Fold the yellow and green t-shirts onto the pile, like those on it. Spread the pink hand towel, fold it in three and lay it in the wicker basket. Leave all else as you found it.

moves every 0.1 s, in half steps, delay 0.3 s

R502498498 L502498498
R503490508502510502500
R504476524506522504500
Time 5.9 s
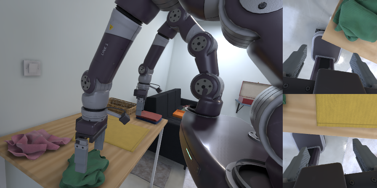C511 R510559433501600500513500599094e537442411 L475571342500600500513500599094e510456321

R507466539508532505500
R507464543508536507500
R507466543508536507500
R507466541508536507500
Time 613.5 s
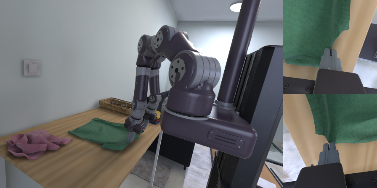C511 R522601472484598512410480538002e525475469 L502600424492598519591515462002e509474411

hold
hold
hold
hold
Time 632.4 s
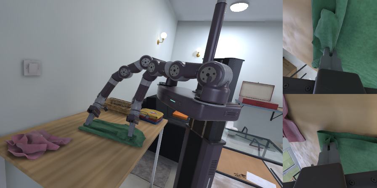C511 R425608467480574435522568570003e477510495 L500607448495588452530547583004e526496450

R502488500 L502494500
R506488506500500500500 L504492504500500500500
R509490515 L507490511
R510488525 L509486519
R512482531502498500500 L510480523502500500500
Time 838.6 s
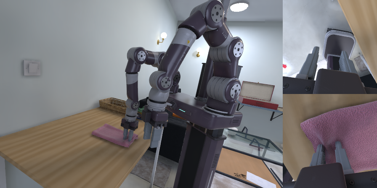C511 R497611445500600500408500539025e495484443 L522566367500600500458500591046e553447381

hold
R500504502500500500495
hold
R500506502500500500495
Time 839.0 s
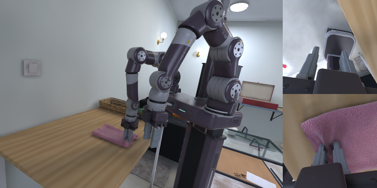C511 R497611445500600500408500539018e495484443 L522566367500600500458500591046e553447381

hold
R502504502500500500496
hold
R500506500500500500497
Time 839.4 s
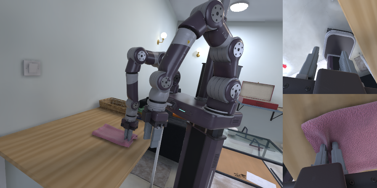C511 R497611445500600500408500539012e495484443 L522566367500600500458500591046e553447381

hold
hold
hold
R508504499500500500540
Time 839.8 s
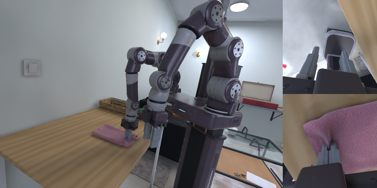C511 R497611445500600500408500539005e495484443 L522566367500600500458500591046e553447381

R516502495500500500540
R523502492500500500535
R525504492
R521504493
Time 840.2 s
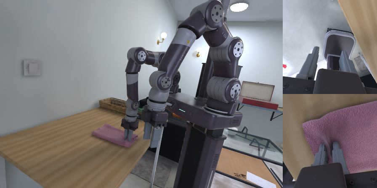C511 R498611445500600500408500539031e495484442 L522566367500600500458500591046e553447381

R516500497
R510486499
R504470500
R490452505
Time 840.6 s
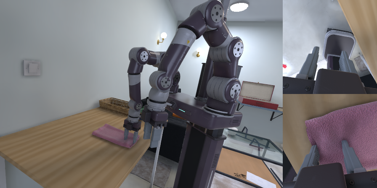C511 R502610443500600500408500539050e498483439 L522566367500600500458500591046e553447381

R479446513
R483464511
R494486506
hold
